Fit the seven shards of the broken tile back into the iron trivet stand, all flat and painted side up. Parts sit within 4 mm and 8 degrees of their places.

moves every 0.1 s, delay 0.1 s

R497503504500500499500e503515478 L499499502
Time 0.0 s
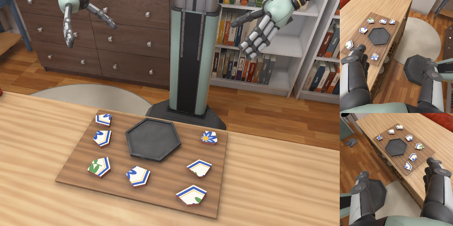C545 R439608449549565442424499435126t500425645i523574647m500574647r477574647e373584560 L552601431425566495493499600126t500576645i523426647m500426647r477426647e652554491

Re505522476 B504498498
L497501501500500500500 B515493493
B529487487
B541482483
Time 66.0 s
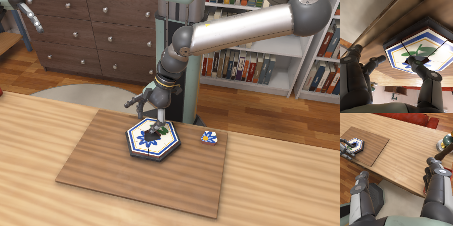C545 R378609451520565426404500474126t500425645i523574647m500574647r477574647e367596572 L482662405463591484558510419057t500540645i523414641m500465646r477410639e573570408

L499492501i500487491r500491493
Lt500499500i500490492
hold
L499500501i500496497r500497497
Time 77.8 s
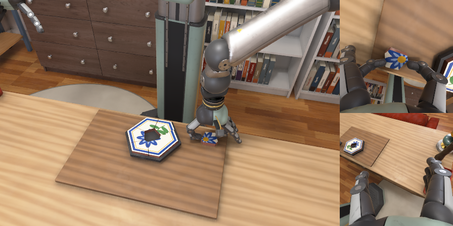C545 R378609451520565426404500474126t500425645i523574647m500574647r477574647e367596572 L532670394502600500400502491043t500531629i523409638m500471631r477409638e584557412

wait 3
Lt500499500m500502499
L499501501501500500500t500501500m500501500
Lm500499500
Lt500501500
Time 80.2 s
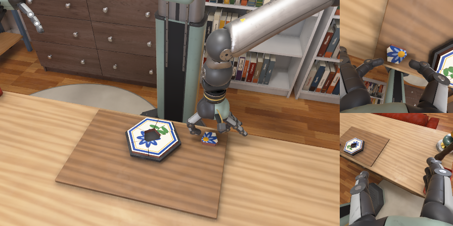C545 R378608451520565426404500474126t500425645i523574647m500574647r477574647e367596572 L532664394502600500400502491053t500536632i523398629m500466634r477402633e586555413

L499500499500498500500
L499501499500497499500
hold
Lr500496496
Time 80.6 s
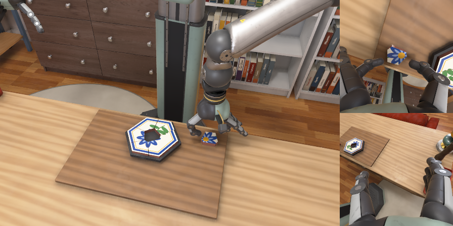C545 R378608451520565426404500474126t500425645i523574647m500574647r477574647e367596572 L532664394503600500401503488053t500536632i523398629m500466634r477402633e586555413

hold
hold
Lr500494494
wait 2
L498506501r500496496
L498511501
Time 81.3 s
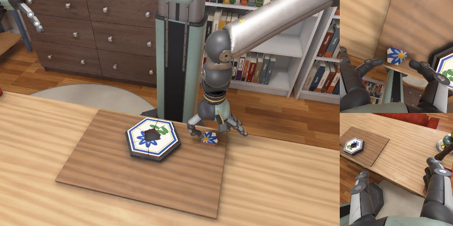C545 R378608451520565426404500474126t500425645i523574647m500574647r477574647e367596572 L532664394503600500401503488053t500536632i523398629m500466634r477401632e585555412

L498513501
L498512501
L498509502
L499506502r500496496
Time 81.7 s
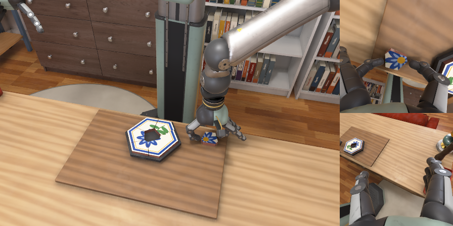C545 R378609451520565426404500474126t500425645i523574647m500574647r477574647e367596572 L532670393503600500401503488053t500536632i523398629m500466634r477402633e584557412

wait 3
Lr500496496
hold
L498500502
hold
Lr500496496
hold
Lr500494494
Lt500498498m500502498r500495496
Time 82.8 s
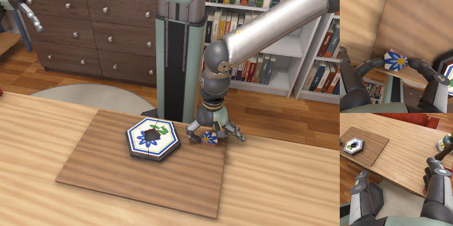C545 R378608451520565426404500474126t500425645i523574647m500574647r477574647e367596572 L532670394503600500401503488053t500536632i523398629m500466634r477402633e584558411

Lt500494497m500505497
Lt500491497m500508497
Lt500497500m500502500
Lt500501501i500502502m500501500r500501501
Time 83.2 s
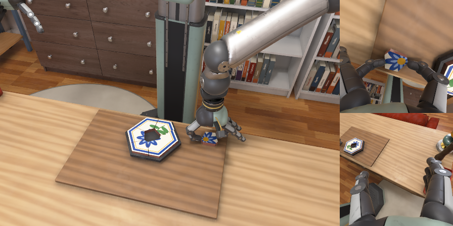C545 R378608451520565426404500474126t500425645i523574647m500574647r477574647e367596572 L532670394503600500401503488044t500531630i523398629m500470631r477398630e584558411

Li500506505r500503503
Lm500502499r500505504
L498500501i500505504
Lt500498498i500505504m500503499r500503503
Li500505503m500503499r500505503
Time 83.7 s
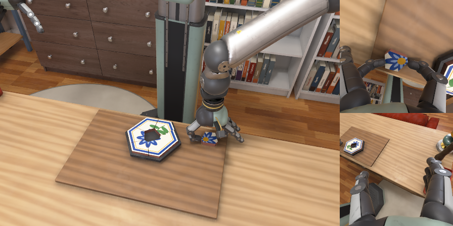C545 R378608451520565426404500474126t500425645i523574647m500574647r477574647e367596572 L532670394503600500401503488046t500533631i523403634m500470631r477402633e584558412

Li500503502m500503499
L499499501i500502501r500504503
Lt500497499i500501501m500505499r500502502
L499496501
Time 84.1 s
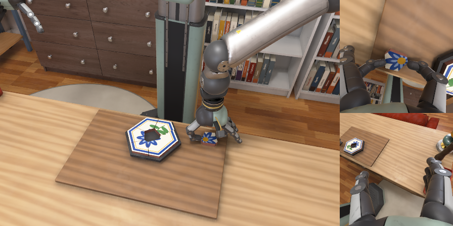C545 R378608451520565426404500474126t500425645i523574647m500574647r477574647e367596572 L531670393503600500401503488043t500532629i523408637m500471630r477407637e584558411

L499491502r500502501
L498484502r500501500
L497479502
L488482501500497500500
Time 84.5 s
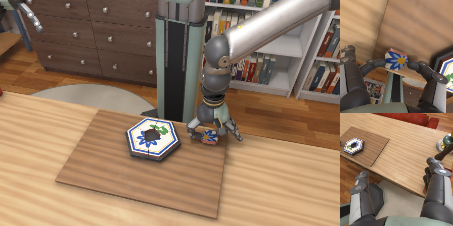C545 R378608451520565426404500474126t500425645i523574647m500574647r477574647e367596572 L531666394503600500401503488043t500532629i523409638m500471631r477410638e585556412

L477489501500492500500e495494498
L461495501500487500500
L448498501500483499500
L442500502501480499500
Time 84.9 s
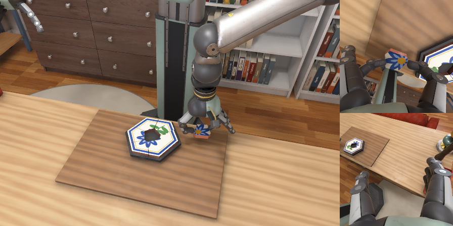C545 R378608451520565426404500474126t500425645i523574647m500574647r477574647e367596572 L522661393502600500403502477043t500532629i523409638m500471631r477409638e577553409

L441500502500480500500
L442500502500480500500
L449501502500482500500
L463501502500487500500
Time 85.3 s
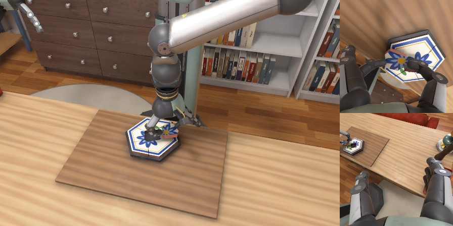C545 R378609451520565426404500474126t500425645i523574647m500574647r477574647e367596572 L497660393503600502414504450043t500532629i523409638m500471631r477409638e554556403

L477502501500493500500
L489502501500497501500
L497502501
hold
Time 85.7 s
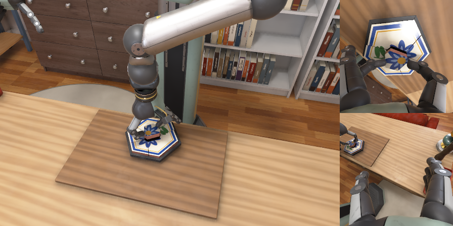C545 R378609451520565426404500474126t500425645i523574647m500574647r477574647e367596572 L486661393503600503421504438043t500532629i523409638m500471631r477409638e544559403

L499501501
hold
hold
hold
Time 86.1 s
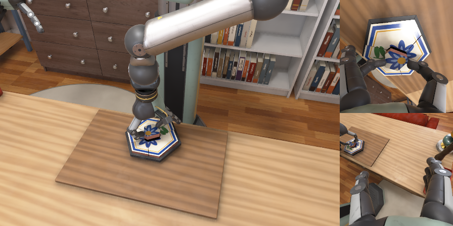C545 R378608451520565426404500474126t500425645i523574647m500574647r477574647e367596572 L486661393502600502421503439043t500532629i523409638m500471631r477409638e544559403

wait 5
L500500501
hold
L500501500500499499500
L499501501
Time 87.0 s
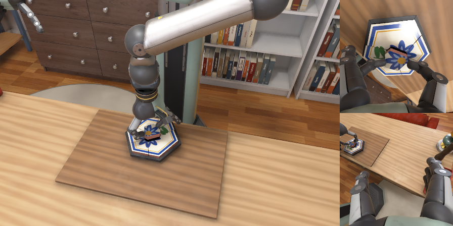C545 R378608451520565426404500474126t500425645i523574647m500574647r477574647e367596572 L486661393502600502421503439043t500532629i523409638m500471631r477409638e545559403

L499501501500500500500
L499502501
L499505501
L499506501501501501500
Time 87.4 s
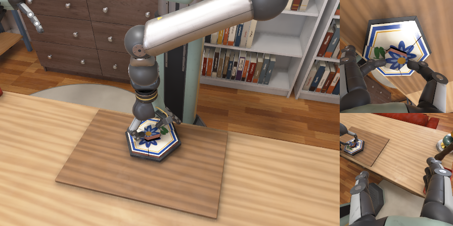C545 R378608451520565426404500474126t500425645i523574647m500574647r477574647e367596572 L486662393503600502421504438043t500532629i523409638m500471631r477409638e544559403

L499506501
L500505501500500500500
L500506502
L499506502
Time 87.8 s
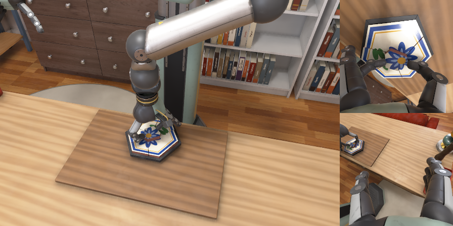C545 R378608451520565426404500474126t500425645i523574647m500574647r477574647e367596572 L486664393502600503421503439043t500532629i523409638m500471631r477409638e544561403

L499505501
L499503501
hold
hold
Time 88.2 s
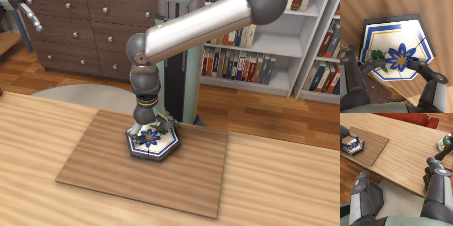C545 R378608451520565426404500474126t500425645i523574647m500574647r477574647e367596572 L486666393502600503421503439043t500532629i523409638m500471631r477409638e544561403

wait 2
Lt500499500m500502499
L499501500501500500500t500499500m500501500
Lt500501500m500499500
hold
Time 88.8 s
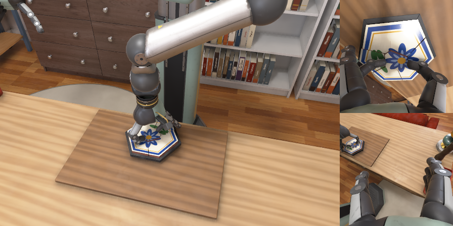C545 R378608451520565426404500474126t500425645i523574647m500574647r477574647e367596572 L486666393502600504421504439043t500532629i523409638m500471631r477409638e544562403

Lt500502500m500498500
L500500501t500503500m500498500
Lt500506504i500499500m500495504r500499500e515495500
L499499501t500508508i500494496m500492508r500494496
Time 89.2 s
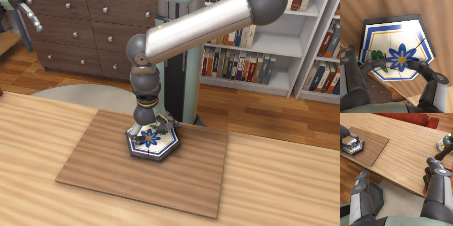C545 R378608451520565426404500474126t500425645i523574647m500574647r477574647e367596572 L486666393502600504421504439047t500534629i523409638m500469631r477409638e544562403

L499495501t500511513i500492494m500491512r500492494
L499492502500500500500t500514514m500489512r500492494
L499486501t500515510i500495496m500486509r500494495
L500480501500500500500t500515506i500496496m500488504
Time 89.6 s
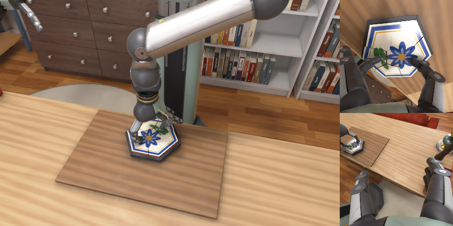C545 R378609451520565426404500474126t500425645i523574647m500574647r477574647e367596572 L486661393501600503421503439075t500547644i523401632m500454646r477399630e545558403

L501474504497500502500t500511501m500490501r500499499
L503472507494500503500i500497497r500496496
L505471510492500505500t500502499i500498498m500497499r500496496
L506472511490500506500
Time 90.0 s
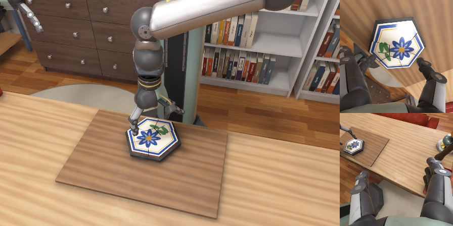C545 R378608451520565426404500473126t500425645i523574647m500574647r477574647e367596572 L487651394498600497421496439095t500558645i523401632m500445647r477400632e550553403

L506473511489500507500r500497498
L506476511490500507500
L506482510490500507500i500497498r500497497
L505490509492500506500
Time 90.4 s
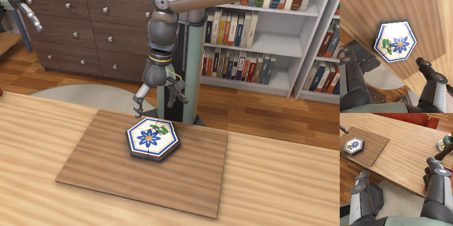C545 R378608451521565426404500473126t500425645i523574647m500574647r477574647e367596572 L490640398487597482422479441095t500556645i523402633m500444646r477398630e561547405

L502497507495500503500i500496496
L500500504497500501500i500497497
hold
hold
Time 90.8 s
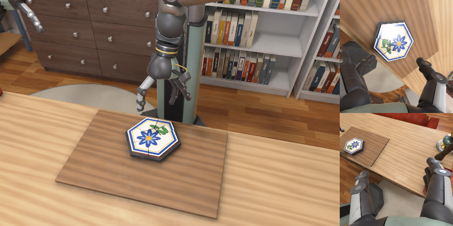C545 R378608451520565426404500474126t500425645i523574647m500574647r477574647e367596572 L491638400483595474424471443095t500557645i523398630m500444646r477397629e565547406

L499500502500500500500
hold
hold
L499501501
